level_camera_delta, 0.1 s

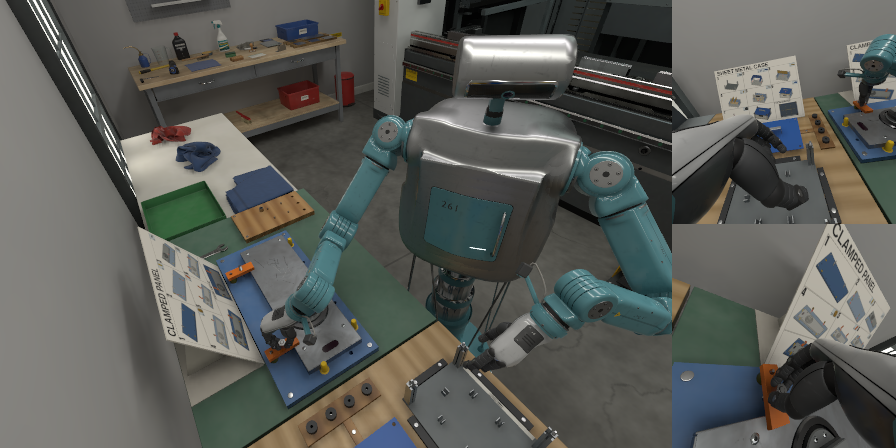R -189 779 459, 1 100 -2, -99 1 14, 8, tips 17 35 123, 25 55 125, 6 60 126. L 240 656 354, -37 87 33, 65 -1 76, 37, tips 15 -11 124, 15 -82 126, 6 -44 74. Base. Camera 828, -4 65 76, 100 7 0

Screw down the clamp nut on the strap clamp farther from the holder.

R504500504502560500492t498505499i498494498m500490496 L501499501500500500501t500500500i501501500m500500500 B500500500
